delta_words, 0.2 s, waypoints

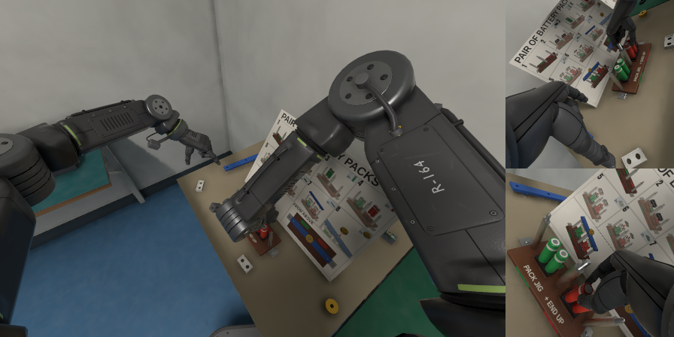R 21 525 274, 0 100 0, 60 0 80, 7, tips 12 26 104, 13 53 105, 6 38 53, -9 36 47, -18 35 43. L -157 453 442, 0 100 0, -100 0 0, 60, tips 12 11 103, 13 -88 104, 5 -36 63, -8 -34 56, -18 -32 51. Base. Camera 600, 0 74 68, 100 0 0

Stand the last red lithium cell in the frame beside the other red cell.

R right 0 open 4t500498500i500502500m500500500r500499500l500500500 L right 0 open 1t500500501i500500500m500500500r500500501l500500500 B500500500
